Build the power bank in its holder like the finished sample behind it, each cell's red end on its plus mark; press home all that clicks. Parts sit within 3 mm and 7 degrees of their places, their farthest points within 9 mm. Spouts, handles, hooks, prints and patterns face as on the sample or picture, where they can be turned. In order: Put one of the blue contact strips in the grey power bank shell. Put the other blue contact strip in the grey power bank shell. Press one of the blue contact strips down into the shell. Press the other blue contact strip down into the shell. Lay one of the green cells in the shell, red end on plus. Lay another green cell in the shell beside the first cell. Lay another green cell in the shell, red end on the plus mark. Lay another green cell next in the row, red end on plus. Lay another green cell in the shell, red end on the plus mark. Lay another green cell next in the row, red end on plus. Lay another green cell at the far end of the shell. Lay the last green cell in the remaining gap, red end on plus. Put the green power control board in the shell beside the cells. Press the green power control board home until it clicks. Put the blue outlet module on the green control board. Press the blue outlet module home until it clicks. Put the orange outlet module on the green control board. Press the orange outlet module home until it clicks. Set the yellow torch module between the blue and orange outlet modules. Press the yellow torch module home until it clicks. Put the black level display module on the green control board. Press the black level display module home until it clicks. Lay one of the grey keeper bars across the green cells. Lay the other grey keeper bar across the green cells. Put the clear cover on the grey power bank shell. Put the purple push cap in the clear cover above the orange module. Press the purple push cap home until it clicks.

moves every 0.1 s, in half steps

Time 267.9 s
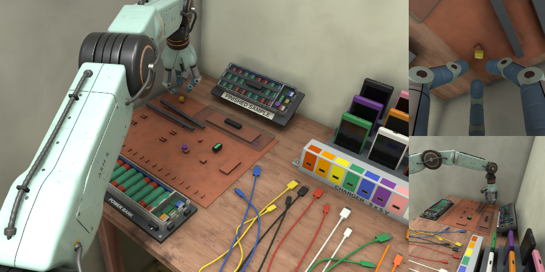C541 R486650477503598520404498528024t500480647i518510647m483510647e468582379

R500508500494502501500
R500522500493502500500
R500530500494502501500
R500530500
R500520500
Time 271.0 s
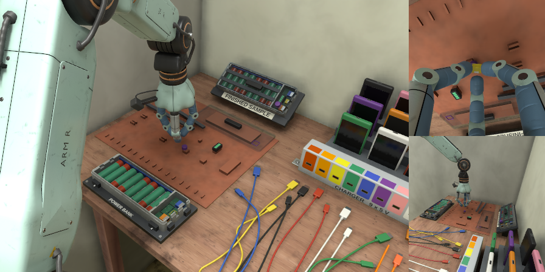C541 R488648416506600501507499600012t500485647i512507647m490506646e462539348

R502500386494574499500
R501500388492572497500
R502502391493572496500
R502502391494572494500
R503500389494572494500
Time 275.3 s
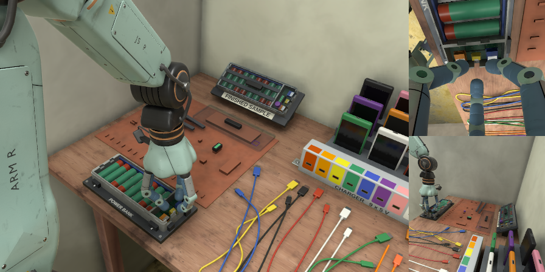C541 R489648365508599491598494521022t500480646i518510647m485509646e454523319

R502498497512570500500
R503500499511572502500
R503500499511574502500
R502502497511572502500
R502504497510566504500
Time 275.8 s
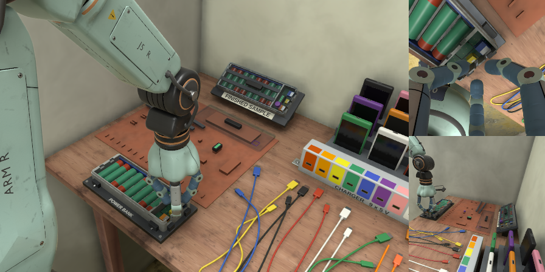C541 R490648365503600497589497454022t500481646i517510646m484509646e454523316

R501512498507548504500
R503520499503522502500
R501520498
R500514500500500500500
R500508500500498500500
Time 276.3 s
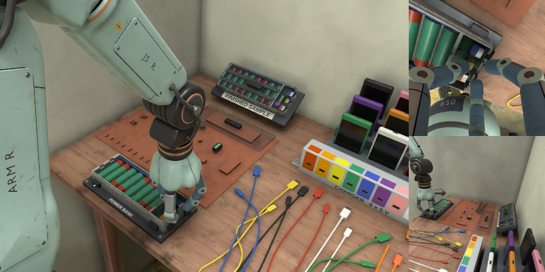C541 R490652365500600500576500435022t500481646i517510646m484509646e456523319

R504502498500494500500
R505500496500492500500
R504500498500494500500
R503496499
R501488498
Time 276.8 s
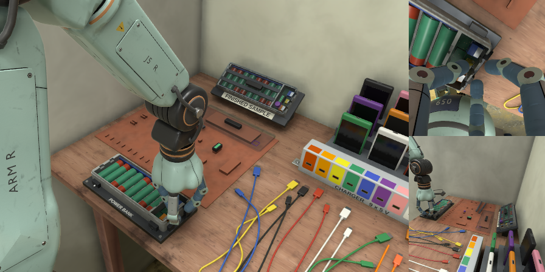C541 R491652364500600500579500439022t500481646i517510646m484509646e456523319

R503488495
R507494493
R508498495
hold
R500500500
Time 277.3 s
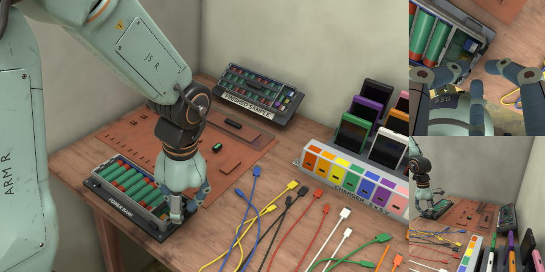C541 R492650363500600500579500439022t500481646i517510646m484509646e455523317

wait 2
R500502500
R499506502
R499510502
R499510502
R500506500500502500500
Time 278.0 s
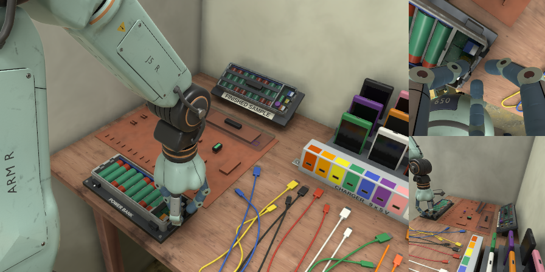C541 R492652363500600500579500439022t500481646i517510646m484509646e456523319

R499504497500508500500
R500508496500508500500
R501514498
R501520498
R501526498t500497502
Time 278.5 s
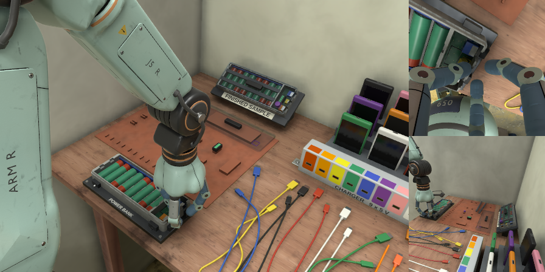C541 R492653363500600501577500436019t500485644i517510646m484509646e457524320

R500524500t500495504
R499520502t500493505
Rt500491506
Rt500488507
Rt500486508
Rt500485508
Rt500483508
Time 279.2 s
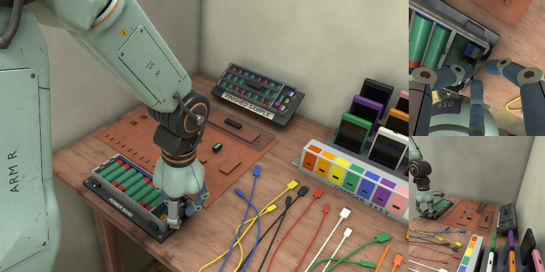C541 R491654363500600501577501436018t500488643i517510646m484509646e457524320

R501516498t500482508
R501510498t500481509
R501504498t500480508
R500500500t500480508
R499496502t500480507
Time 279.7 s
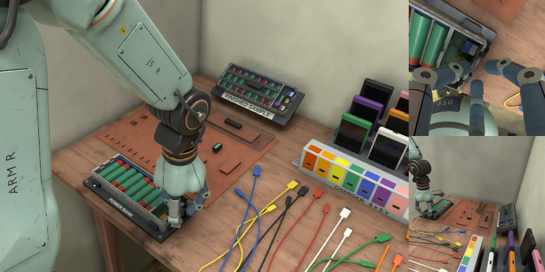C541 R492652363500600501577500436020t500484647i517510646m484509646e456524319

R499494502t500481506
R498492503498498499500t500482504
R498486503500496500500t500506497
R499486502t500509496
Rt500511496
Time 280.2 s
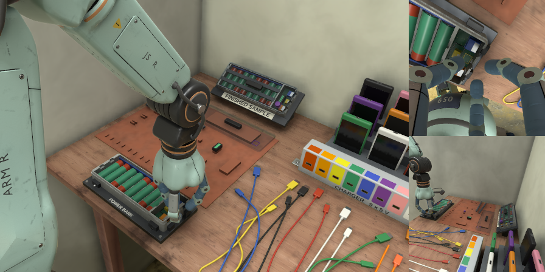C541 R492649363500600500578500437026t500476649i517510646m484509646e455523317

Rt500507497
hold
Rt500504499i498499500m501499500
R498496499t500504499i496498499m504498499
R498492499t500501500i499500500m501500500
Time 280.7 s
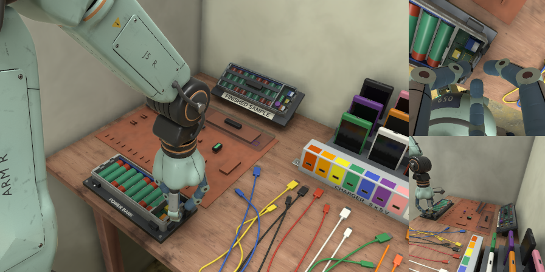C541 R491649363500600500578500437018t500483646i515509646m486508646e454523317

R495492504504500505500t500504498i494496497m506497497
R488496511510500514500t500500501i500500501m500500501
R481498516517498522500t500504499i495497498m505497498
R477502521523498528500t500509496i489494494m511494494
R477504521524500526500t500500501i501501501m498501501
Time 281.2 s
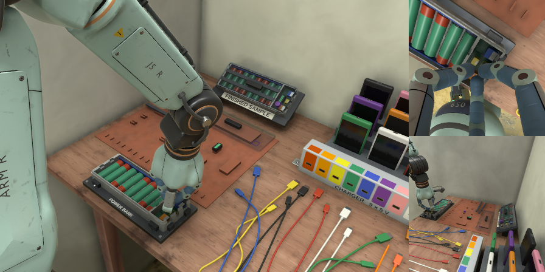C541 R487648367485598512577519439006t500488645i509505644m492505644e455523317

R482506517521500523500t500496502
R488510511514500516500
R497516505
R499514502
hold
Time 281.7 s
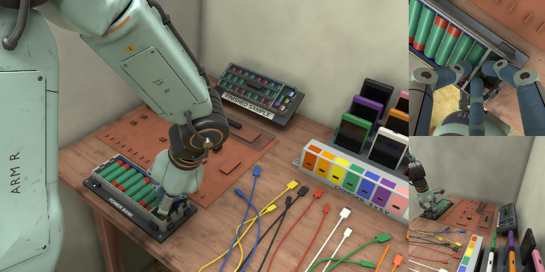C541 R484651370474594521574534441016t500484647i513508647m486508646e459524320

hold
R498504499502500501500
R498508499502500504500
R499510502
R499508502
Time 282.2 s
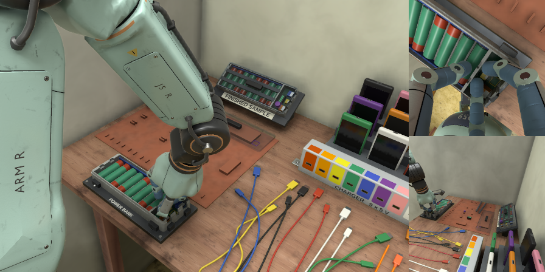C541 R484652370473594522573535441016t500484647i514508647m486508646e461525322

hold
R500502500
hold
hold
hold
Rt500501500i500499500
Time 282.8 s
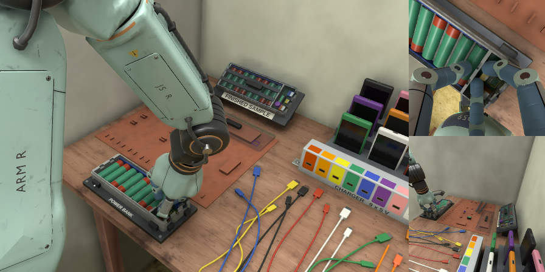C541 R484653370473594522573535441016t500484647i513508647m486508646e461525322

Rt500504498i496497498m504498498
Rt500505498i494496497m505497497
Rt500501500i498499500m501499500
Rt500502499i496497498m503498498
Rm503498499
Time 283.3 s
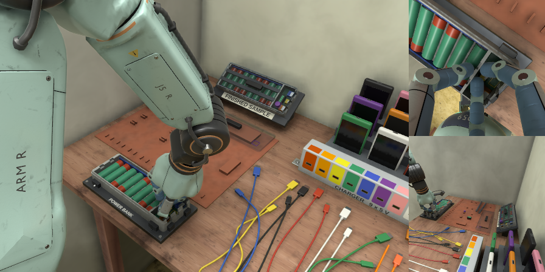C541 R484653370473594522573535441010t500487646i511507646m488507645e461525322

hold
R498498499
R500494500m503498499
R502494497
R505494496t500501500
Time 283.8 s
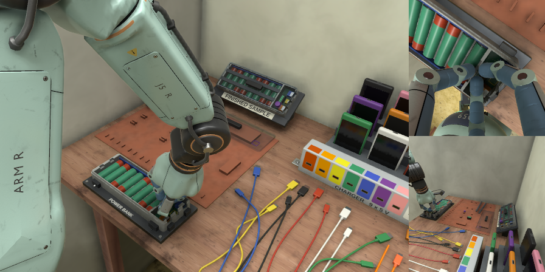C541 R484652369473594522573535441007t500489644i510505645m490506645e460525321

R506494494
R507496493
R507498493
R506500494
hold
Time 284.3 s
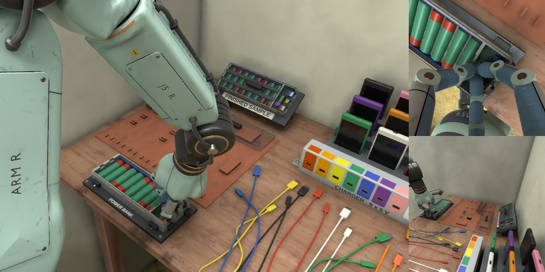C541 R486651368473594522573535441006t500489645i510505645m490505645e460524321

hold
hold
R505488496t500499500i498500499m501500499
R509476494499500497500t500495501i503503500m497502500
R508480491492500490500t500490502i508506502m492505502
R508490491483500482500t500489502i510506502m491506502
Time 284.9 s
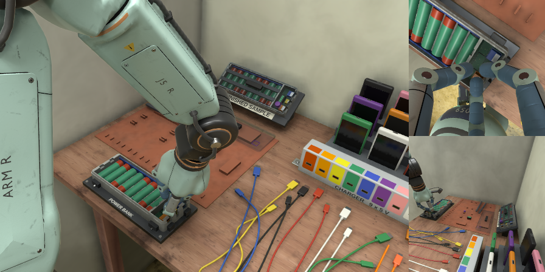C541 R487648367474594522573534441010t500486645i511506645m488506645e458523318

R508496491478500475500t500493501
R508498491476500471500
R507500493479500473500
R508504495483502478500
R505508496490502489500
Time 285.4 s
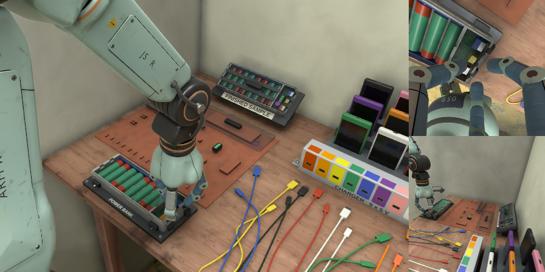C541 R490648364499600502578502437029t500477647i520511647m480511647e454522315

R501512498
R501508498498500499500
hold
hold
R508504495
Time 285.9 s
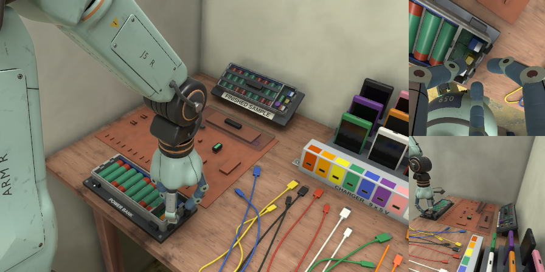C541 R490649363500600500578500437030t500477647i520511647m480512647e454523317

R514508492
R513512494
R507516497
R501518498
R500520500
